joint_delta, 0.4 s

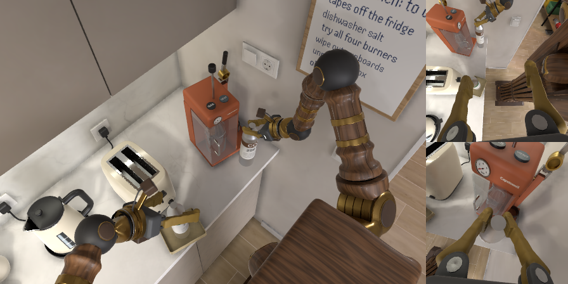R joints 142 18 -23 131 142 -49 6, 481 -374 1187, 81 7 -58, 8 -100 0, 18. L joints 143 46 55 117 -16 -46 145, 372 55 1403, -7 -77 -64, -94 -16 29, 100. Torso joints 613. Camera 84 209 2101, 40 -41 -82, -74 -67 -4

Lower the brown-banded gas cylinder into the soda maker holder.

R492499474395595590570482 L501502499501499500500500
